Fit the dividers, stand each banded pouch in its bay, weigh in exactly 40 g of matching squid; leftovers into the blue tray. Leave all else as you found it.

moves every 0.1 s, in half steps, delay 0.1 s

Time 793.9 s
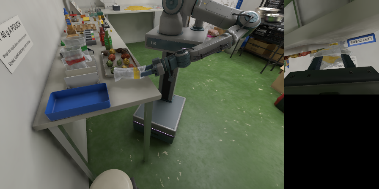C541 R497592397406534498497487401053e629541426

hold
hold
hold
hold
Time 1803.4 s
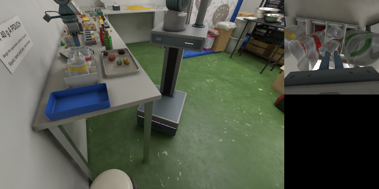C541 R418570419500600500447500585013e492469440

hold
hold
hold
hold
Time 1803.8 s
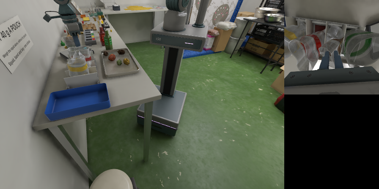C541 R418570419500600500447500585013e492469440

hold
hold
hold
hold
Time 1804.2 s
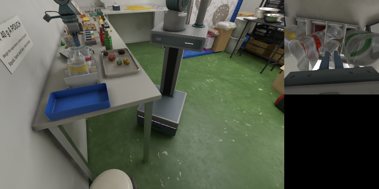C541 R418570419500600500447500585013e492469440

hold
hold
hold
hold
hold
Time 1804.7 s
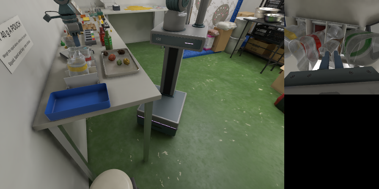C541 R418570419500600500447500585013e492469440

hold
hold
hold
hold
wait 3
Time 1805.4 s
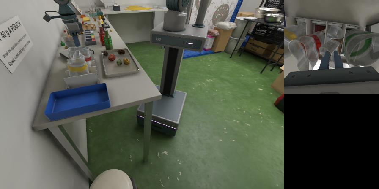C541 R418570419500600500447500585013e492469440

hold
hold
hold
hold
hold
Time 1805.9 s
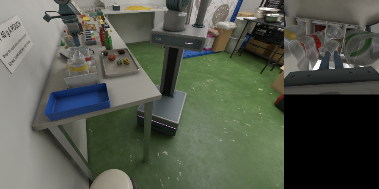C541 R418570419500600500447500585013e492469440

hold
hold
hold
hold
hold
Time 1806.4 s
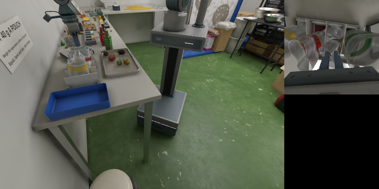C541 R418570419500600500447500585013e492469440

hold
hold
hold
hold
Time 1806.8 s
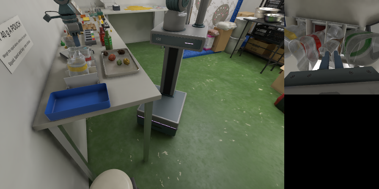C541 R418570419500600500447500585013e492469440

hold
hold
hold
hold
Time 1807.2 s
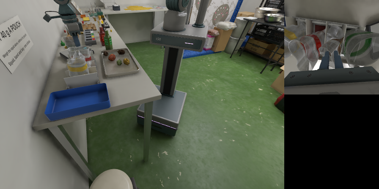C541 R418570419500600500447500585013e492469440

hold
R502490499
R504480498
R506472499
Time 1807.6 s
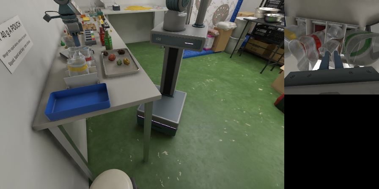C541 R418570419500600500447500585013e492469440

R510474502499498503500e512476512
R518470507496490506500
R532466514495484509500
R543462518493480509500
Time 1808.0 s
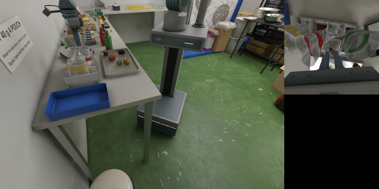C541 R420564420498600499444500583013e495463442

R546462519491478510500
R543464518491478510500
R538468516492480508500
R524482509495488504500
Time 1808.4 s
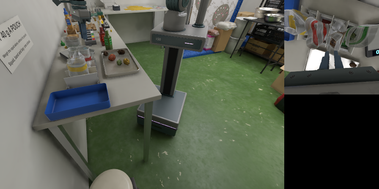C541 R428557424491599492433500574013e504451449

R509494505
hold
hold
hold
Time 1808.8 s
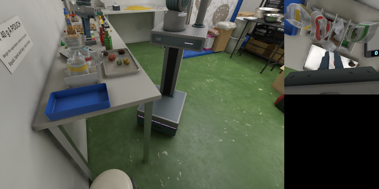C541 R432554425490599490429500570013e507447453

hold
hold
hold
hold
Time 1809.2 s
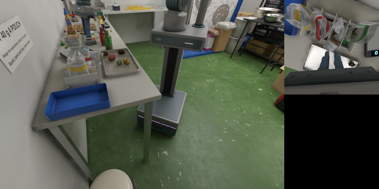C541 R432554425490599490429500570013e507447452

hold
hold
hold
hold
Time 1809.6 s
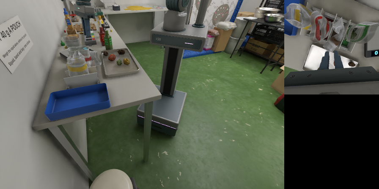C541 R432554425490599490429500570013e507447452

hold
hold
hold
hold
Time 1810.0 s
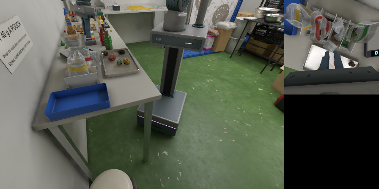C541 R432554425490599490429500570013e507447452

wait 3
R500502500501500502500
R499510503501500506500
R498518505500500511500
R497524508500500515500e502494505
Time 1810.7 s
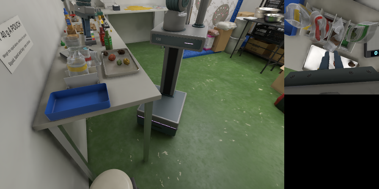C541 R431555425488599490429499570013e507447452

R498528510500498520500
R499532512498498525500
R503532512498498529500
R507530512498496531500
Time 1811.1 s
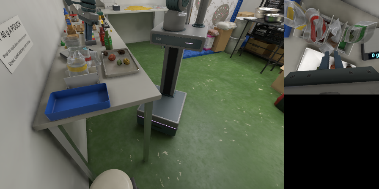C541 R431561427475596489429489570013e508446453

R512524512499494533500
R516518512497494534500
R522512510496492535500
R526504510496490535500e509492507
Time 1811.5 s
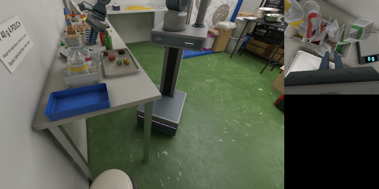C541 R433566430454588487431474568013e511444454

R530498509495490533500
R534492503493490529500
R532488503493492525500
R529486502494492522500
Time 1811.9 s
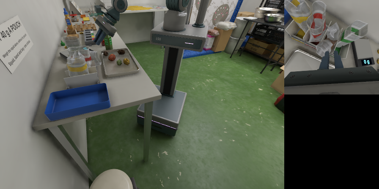C541 R439566431437575480434461564013e513442455

R527486501495494518500
R522488499497494512500
R513492501497496508500
hold
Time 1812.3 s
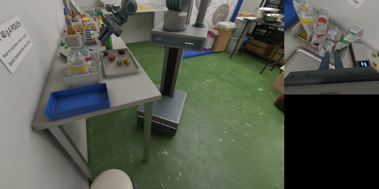C541 R445563432429566475436455562013e514441455

hold
hold
hold
R500518500493506509511
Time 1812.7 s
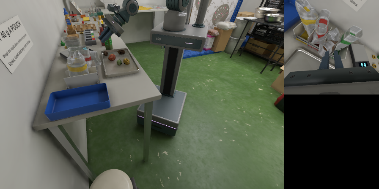C541 R446562432428564474436454562013e514441455

R500538500486514517500
R501552497483518521500
R500550500484520522500
R501548502482520523500
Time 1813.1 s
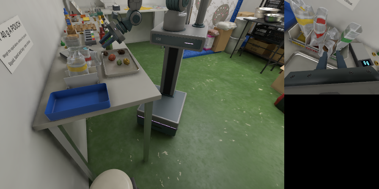C541 R445568432420555475446454570024e507449448

R500548500481518521500e445592448
R497546499488512516500e444580472
R497544499493508509500e454564485
R495540498e460550498
